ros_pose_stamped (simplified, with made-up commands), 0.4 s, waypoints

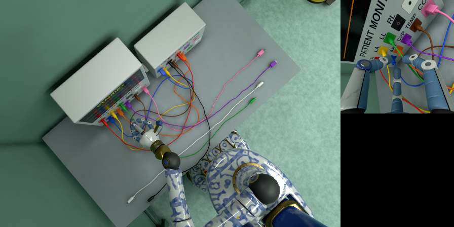R 591 218 125, 89 7 -45, -45 -4 -89, 26, tips 0 -21 147, 18 11 147, -18 10 147. Base. Camera 454 126 1274, 6 -5 -100, -66 -75 0
pose: {position: {x: 0.5914, y: 0.2181, z: 0.1250}, orientation: {x: -0.627, y: 0.576, z: -0.356, w: 0.386}}
gripper: {position: 0.0256}
thumb: {thumb_x: 0.0000, thumb_y: -0.0206, thumb_z: 0.1467}
index: {index_x: 0.0180, index_y: 0.0106, index_z: 0.1466}
middle: {middle_x: -0.0182, middle_y: 0.0103, middle_z: 0.1465}
base: {forward: 0.0000, left: 0.0000, turn_left: 0.000}

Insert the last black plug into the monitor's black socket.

pose: {position: {x: 0.5024, y: 0.2688, z: 0.1146}, orientation: {x: -0.771, y: 0.444, z: -0.224, w: 0.396}}
gripper: {position: 0.0254}
thumb: {thumb_x: 0.0000, thumb_y: -0.0213, thumb_z: 0.1471}
index: {index_x: 0.0184, index_y: 0.0104, index_z: 0.1467}
middle: {middle_x: -0.0183, middle_y: 0.0104, middle_z: 0.1467}
base: {forward: 0.0001, left: 0.0000, turn_left: 0.000}
